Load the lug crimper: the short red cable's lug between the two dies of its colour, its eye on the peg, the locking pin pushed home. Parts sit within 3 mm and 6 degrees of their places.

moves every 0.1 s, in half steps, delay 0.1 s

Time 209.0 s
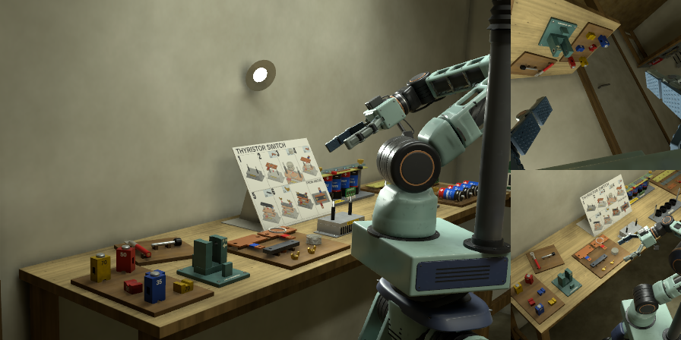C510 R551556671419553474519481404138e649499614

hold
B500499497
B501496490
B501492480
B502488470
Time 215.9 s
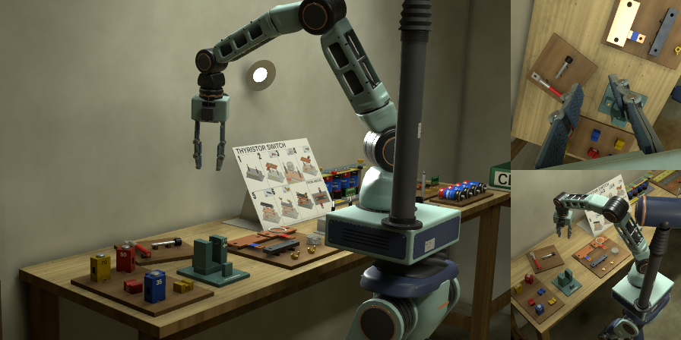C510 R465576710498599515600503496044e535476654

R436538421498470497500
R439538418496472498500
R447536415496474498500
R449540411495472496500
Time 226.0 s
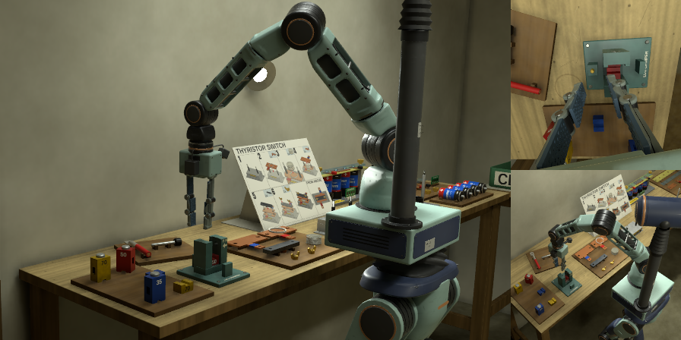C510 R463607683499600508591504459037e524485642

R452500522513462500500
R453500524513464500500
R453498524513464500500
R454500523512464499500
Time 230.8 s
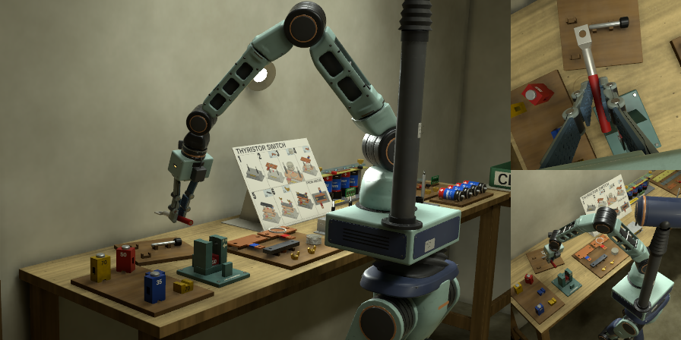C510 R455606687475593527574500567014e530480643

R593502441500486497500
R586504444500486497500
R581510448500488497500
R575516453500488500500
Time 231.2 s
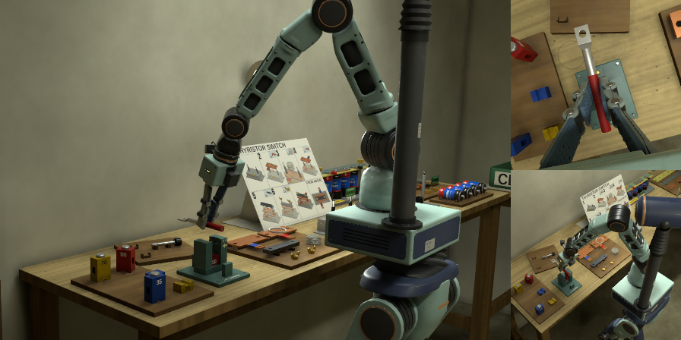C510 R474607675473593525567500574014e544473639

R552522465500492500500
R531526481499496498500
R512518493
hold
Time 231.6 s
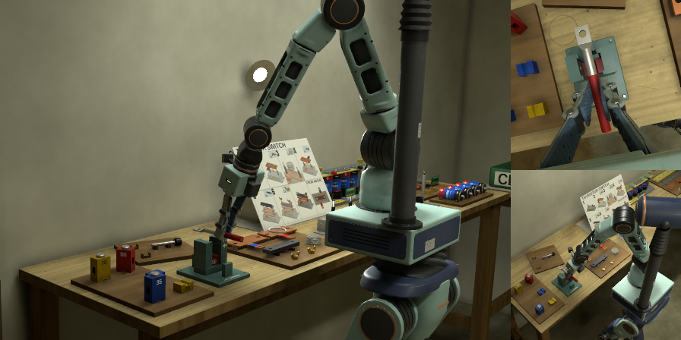C510 R482612670472593523564500577014e546473636

hold
hold
R497518500
R494538499
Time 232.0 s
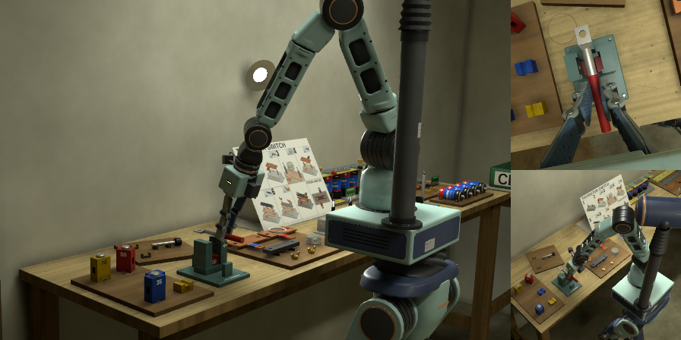C510 R482613670472593523564500577014e544473636

R494550499
R497550500
R501540502
R501528502
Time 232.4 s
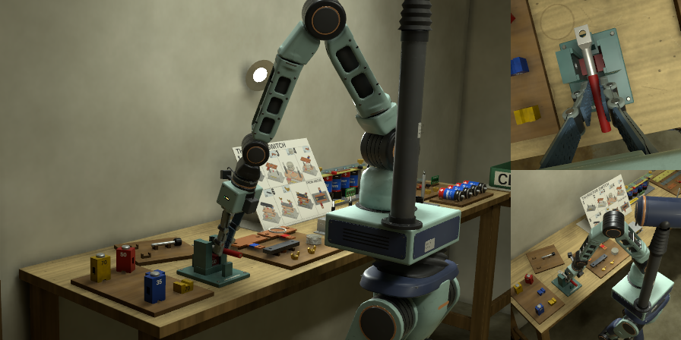C510 R481623670472593524564500577014e536478634

R502520499
R502516499
R502512499
hold
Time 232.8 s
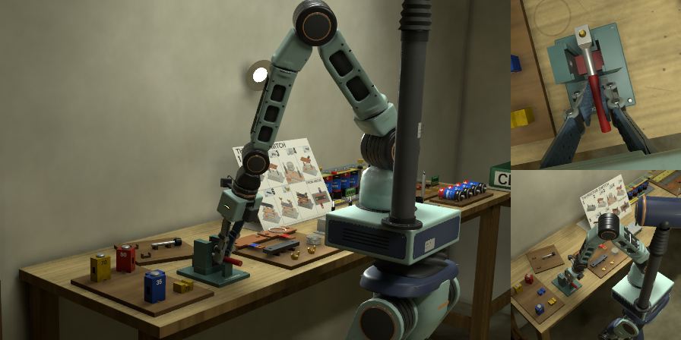C510 R481627670472593523564500577014e531481634

hold
R500502500500500500514
hold
hold
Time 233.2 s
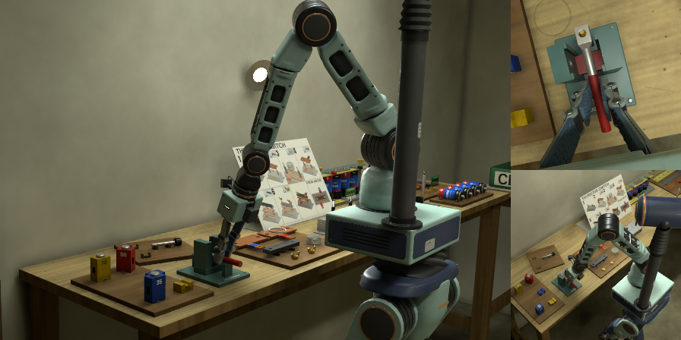C510 R481627670472593523564500577020e531482634

hold
hold
hold
R505482496
R511460491
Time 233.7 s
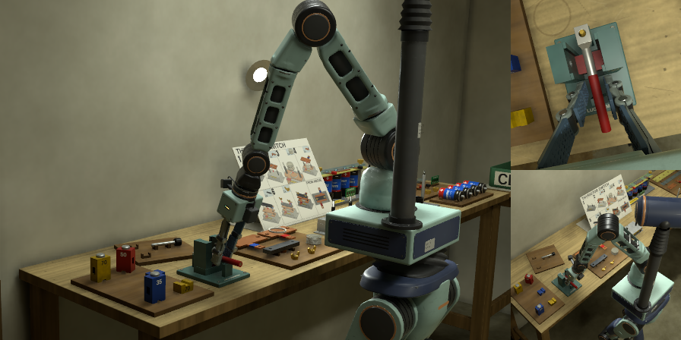C510 R481626670472593523564500577028e532481634

R515434483
R510420480502498499518
R473428485500488497500
R431446493499480498500
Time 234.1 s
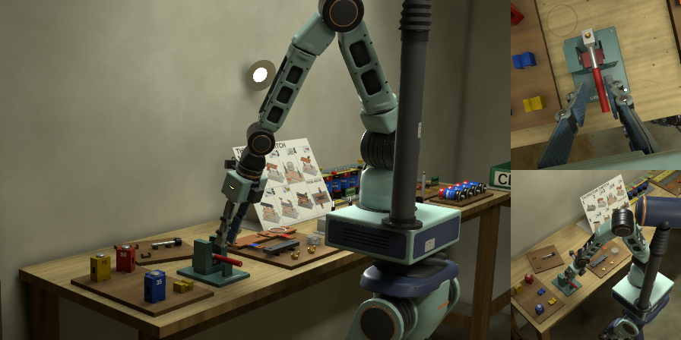C510 R482611666472593522561500579039e547472635

R401468503500478500500
R394484504500476500500
R391494506500476500500
R393498509500476500500
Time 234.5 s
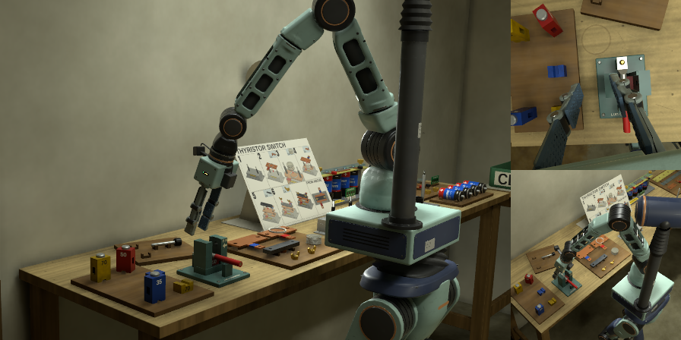C510 R459606667469594517547499589046e538475643

R398502508498476501500
R399508507498478501500
R405516508498480501500
R412522507498482501500
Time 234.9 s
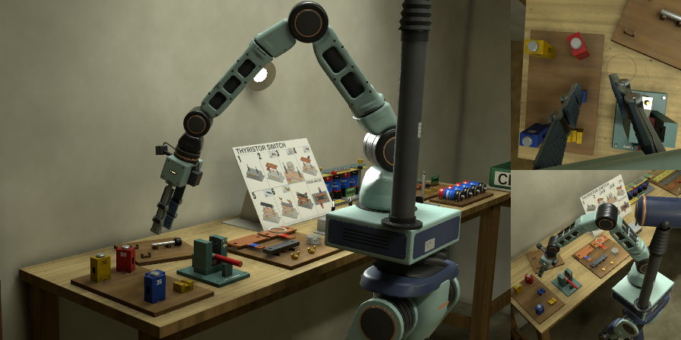C510 R438608669468594511531499595046e525483651

R422532507498486501500
R435540507500488503500
R455544504
R475536504
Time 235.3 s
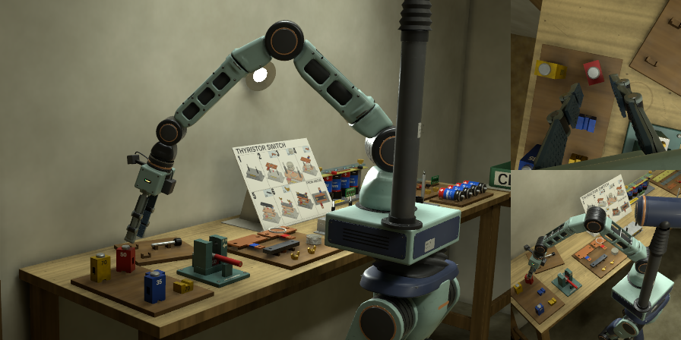C510 R424616671467594508523499597046e514493656

R490520500
hold
hold
hold
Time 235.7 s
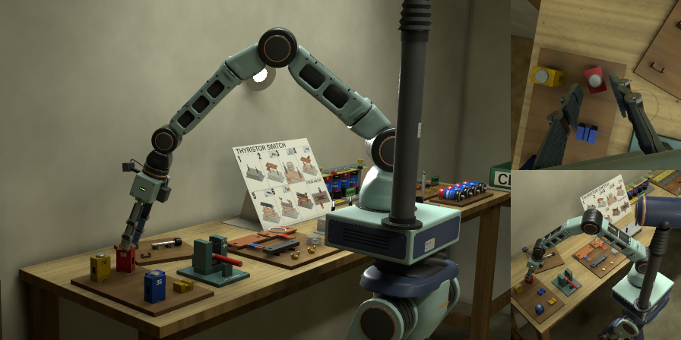C510 R422618671466594508523500597046e512495656

R494516502
R486532505500498500500
R484538505
R488532504
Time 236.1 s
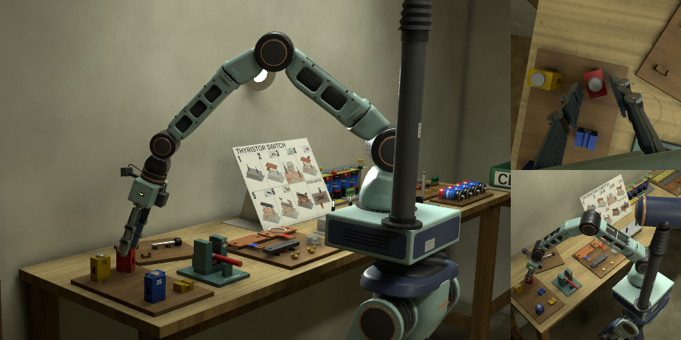C510 R420624671466594508522500597046e509500657

R494518502
hold
hold
R502500499500500500460
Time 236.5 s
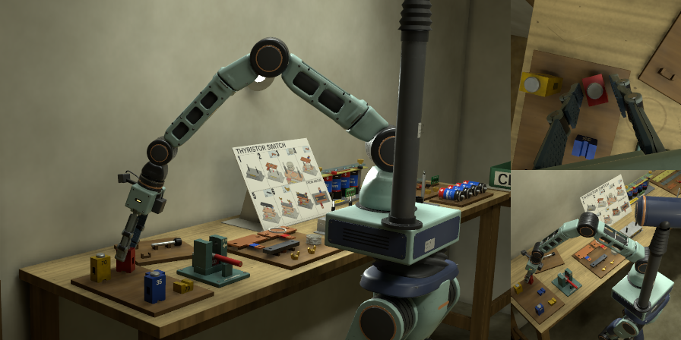C510 R419626672466594508522500597046e508501657

R502500499500500500460
R500500500500500500460
R500500500500500500468
hold
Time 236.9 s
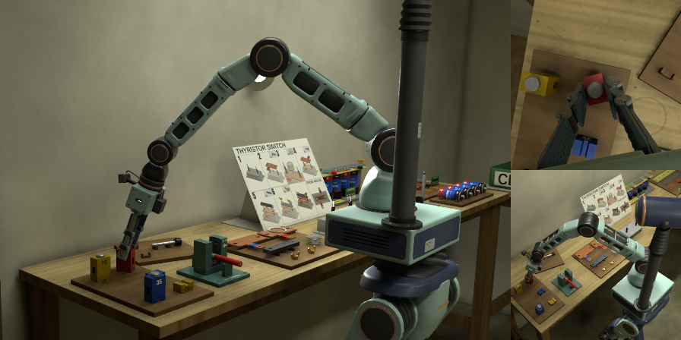C510 R419626671466594508522500598028e508501657

hold
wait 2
R500480500
R500456500
R498424501
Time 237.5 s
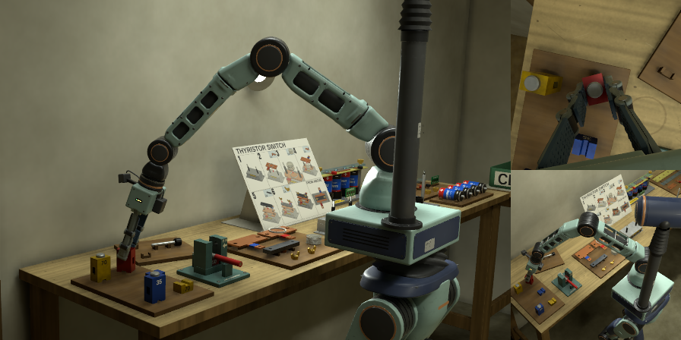C510 R420624671466594508522500598028e509499657

R504402502500498500500
R520398503500488500500
R539408505498478501500
R553436507498470501500
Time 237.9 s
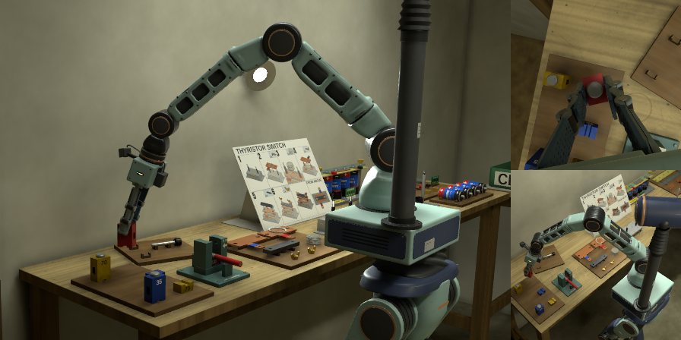C510 R422604672466594506516500599028e520487660

R559460508500464500500
R563480507502462499500
R563490507500462500500
R566494507500462500500
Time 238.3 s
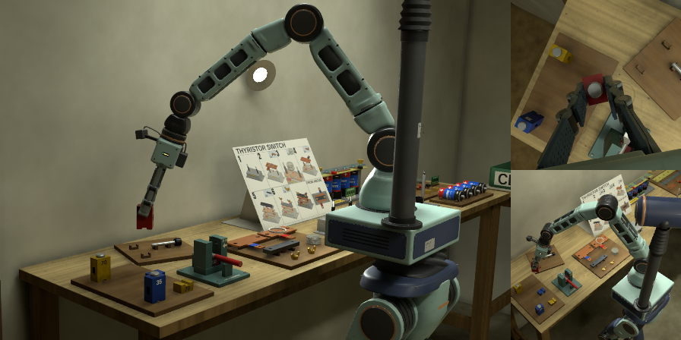C510 R435597673465594497490499600028e532479669

R565496508499462498500
R563496507499462498500
R565496508500462500500
R565496508500462500500
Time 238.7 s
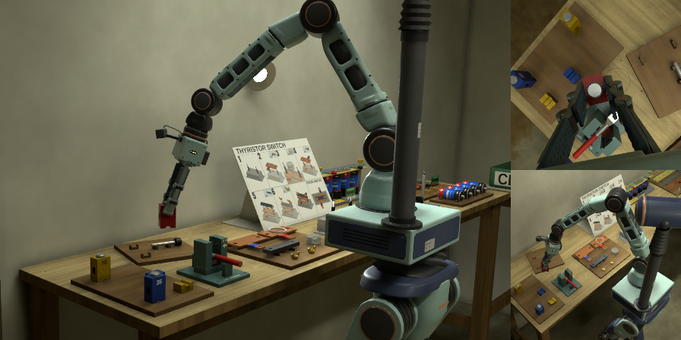C510 R449597675468594487463500593028e541475677

R563496507500462500500
R562498508502462499500
R560500506502464499500
R556502507500468500500
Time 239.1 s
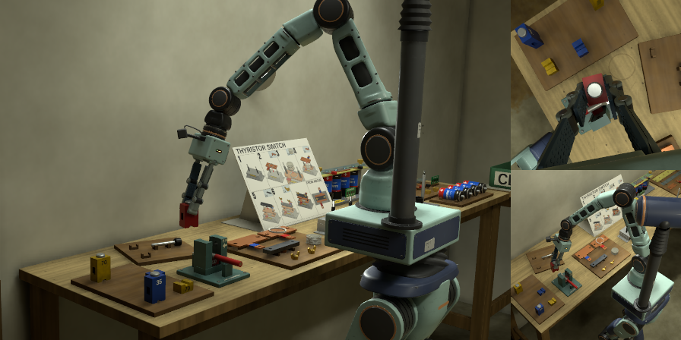C510 R463597676473594479438499579028e549473683

R550504506499470498500
R539512505499478498500
R525516503500486500500
R511510501500494500500
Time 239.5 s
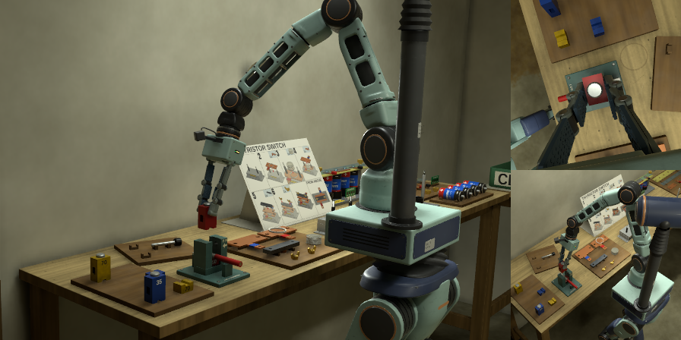C510 R473599678477594474424500565028e552473686

hold
hold
hold
R500510500
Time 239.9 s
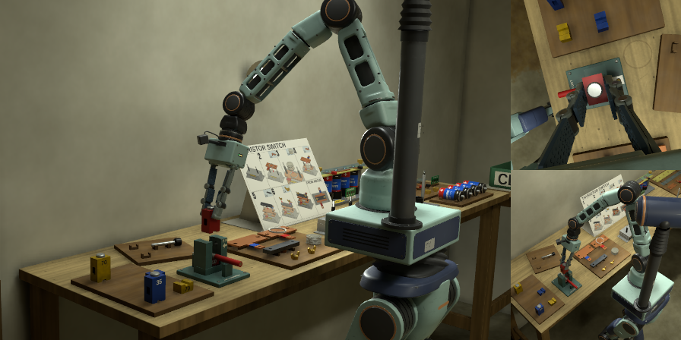C510 R473600678478594474423500564028e552474686

R501522502
R503524500
R503518500
R500518500
